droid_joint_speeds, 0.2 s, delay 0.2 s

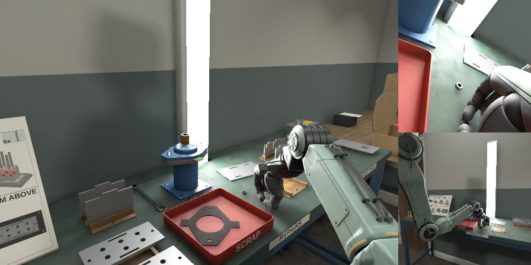R joints 13 4 109 4 -74 -6, 595 -84 0, 4 -1 -100, 99 -11 4, 0, tips 22 42 129, 24 69 131, 8 52 77, -13 50 69. Torso joints 667. Base. Camera 54 292 396, 91 -30 -28, -32 -95 0

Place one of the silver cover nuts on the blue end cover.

[0.00, 0.01, 0.05, 0.00, -0.06, 0.01, 1.00, 0.000, 0.000, 0.000, 0.000, 0.000, 0.000, 0.000, 0.000, 0.000, 0.000, 0.000, 0.000, 0.000, 0.000, 0.000, 0.00]
